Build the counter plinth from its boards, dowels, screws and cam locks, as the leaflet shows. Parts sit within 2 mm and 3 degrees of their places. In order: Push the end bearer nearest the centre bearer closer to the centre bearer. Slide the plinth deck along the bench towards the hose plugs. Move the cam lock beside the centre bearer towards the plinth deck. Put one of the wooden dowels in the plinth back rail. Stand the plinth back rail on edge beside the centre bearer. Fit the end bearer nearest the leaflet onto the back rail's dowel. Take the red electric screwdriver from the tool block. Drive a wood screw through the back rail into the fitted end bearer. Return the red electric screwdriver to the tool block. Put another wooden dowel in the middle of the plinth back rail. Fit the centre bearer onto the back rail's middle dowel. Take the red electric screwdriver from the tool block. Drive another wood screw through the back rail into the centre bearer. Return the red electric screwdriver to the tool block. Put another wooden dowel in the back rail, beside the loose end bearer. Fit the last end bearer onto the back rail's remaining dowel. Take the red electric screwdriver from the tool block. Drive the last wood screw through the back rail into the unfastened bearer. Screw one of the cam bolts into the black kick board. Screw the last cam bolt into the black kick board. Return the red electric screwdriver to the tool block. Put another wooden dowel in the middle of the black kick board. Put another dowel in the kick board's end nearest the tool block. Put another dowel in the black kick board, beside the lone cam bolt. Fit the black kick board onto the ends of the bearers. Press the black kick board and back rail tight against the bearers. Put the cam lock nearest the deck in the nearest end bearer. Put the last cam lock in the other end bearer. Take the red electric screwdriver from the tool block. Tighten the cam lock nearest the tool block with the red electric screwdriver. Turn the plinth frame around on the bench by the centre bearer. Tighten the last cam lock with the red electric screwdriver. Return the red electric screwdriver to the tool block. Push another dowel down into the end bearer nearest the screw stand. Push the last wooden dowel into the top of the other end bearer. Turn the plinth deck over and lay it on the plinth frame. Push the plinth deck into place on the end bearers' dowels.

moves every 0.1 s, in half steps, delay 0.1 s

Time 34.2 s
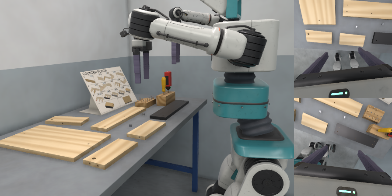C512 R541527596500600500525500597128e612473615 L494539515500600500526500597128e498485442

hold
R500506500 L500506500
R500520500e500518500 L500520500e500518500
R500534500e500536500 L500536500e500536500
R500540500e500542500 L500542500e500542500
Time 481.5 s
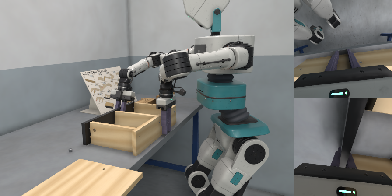C512 R459601553482593467589501454018e512524637 L521605525499600501455500411036e525518452

R506496497 L499500499
R501496501501498501522 L504500499
hold
L504500499
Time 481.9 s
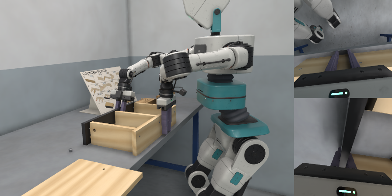C512 R459601554482593467589501454018e512524637 L521604525499600500456500410036e525518452

hold
R499498501 L501500499
R500480500 L506500497
R500458500 L511500494
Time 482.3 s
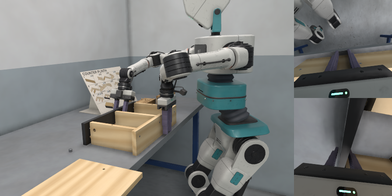C512 R459600554482593467589501455040e512524637 L522604525500600500457500410036e525518452

R500448500 L514500492
R499452501 L514500492
R500472500 L510500496
hold
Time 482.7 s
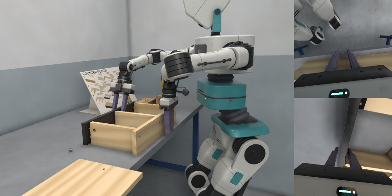C512 R459589554482593467589502455040e512519638 L525604523499600500457500410036e526518450

hold
R500500500
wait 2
R499502501
R499504501 L500502500
hold
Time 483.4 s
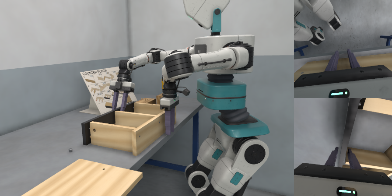C512 R459589554482593467589502455040e512519638 L525604523500600500457500410036e526518451

hold
hold
R500464500e499476501 L517492534500500500464e480490537
R500428500500498500500 L532484567e464492569
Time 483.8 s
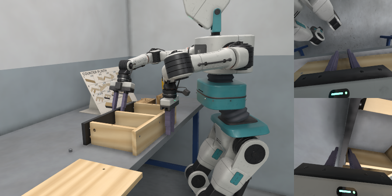C512 R459587554482593467589501455040e512517639 L526604526500600500457500410036e524518453

R500416500501494501500 L539480579500502500500
R500426500506488503460 L538480578500502500500
R501434501510478504500 L539480577
R504442510511470506500 L536482574
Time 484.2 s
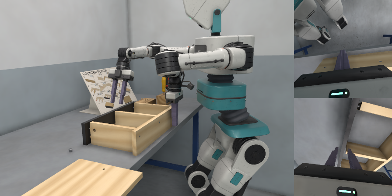C512 R459572554482593469592504461038e512511638 L534600541499600500456500410000e518518467

R508454534516460507500 L525490548500502500500
R512466561520450509500 L510496518
R517482585520444509500 L501498504501500499500
R519496599520442506500
